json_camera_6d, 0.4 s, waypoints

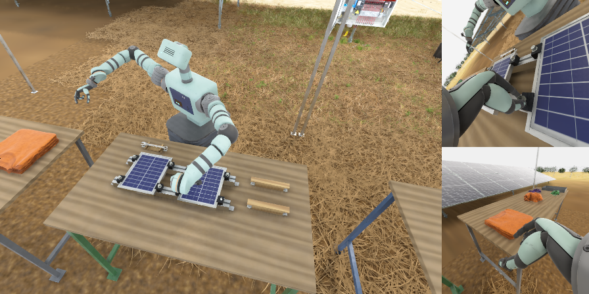R -859 -281 1368, 2 100 0, -100 2 -6, 35, tips 13 7 105, 13 71 105, 5 36 62. L -207 199 1059, -6 68 73, 55 63 -55, 2, tips 15 -30 104, 13 -50 105, 6 -38 52. Base. Camera 966, 3 -72 -70
{"right": {"position": [-0.859, -0.281, 1.368], "rotation": [0.055, -0.003, -0.998, -0.998, 0.023, -0.055], "gripper": 0.035, "thumb": [0.013, 0.007, 0.105], "index": [0.013, 0.071, 0.105], "middle": [0.005, 0.036, 0.062]}, "left": {"position": [-0.207, 0.199, 1.059], "rotation": [0.834, -0.363, 0.416, 0.549, 0.632, -0.547], "gripper": 0.002, "thumb": [0.015, -0.030, 0.104], "index": [0.013, -0.050, 0.105], "middle": [0.006, -0.038, 0.052]}, "base": [0.000, 0.000, 0.000]}

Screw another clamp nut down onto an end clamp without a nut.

{"right": {"position": [-0.859, -0.281, 1.368], "rotation": [0.056, -0.004, -0.998, -0.998, 0.022, -0.056], "gripper": 0.035, "thumb": [0.013, 0.007, 0.105], "index": [0.013, 0.072, 0.105], "middle": [0.005, 0.037, 0.062]}, "left": {"position": [-0.208, 0.199, 1.059], "rotation": [0.981, 0.155, -0.112, -0.190, 0.714, -0.674], "gripper": 0.000, "thumb": [0.014, -0.040, 0.100], "index": [0.015, -0.038, 0.100], "middle": [0.006, -0.037, 0.053]}, "base": [0.000, 0.000, 0.000]}
